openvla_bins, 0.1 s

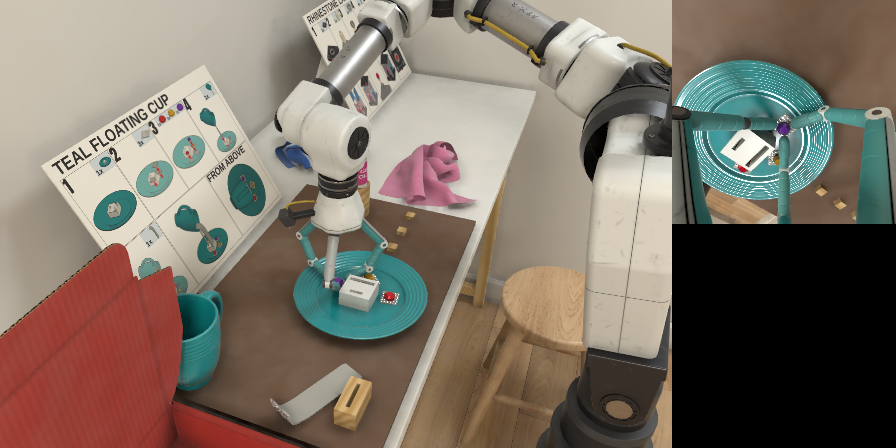R 3 114 1048, 0 82 57, 18 -56 81, 22, tips 0 -17 168, 15 8 168, -15 9 168. Base. Camera 689, 0 -82 -57

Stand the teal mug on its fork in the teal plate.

127 121 122 128 126 128 32 128 128 128 128 129 128 128 128 128 128 128 128
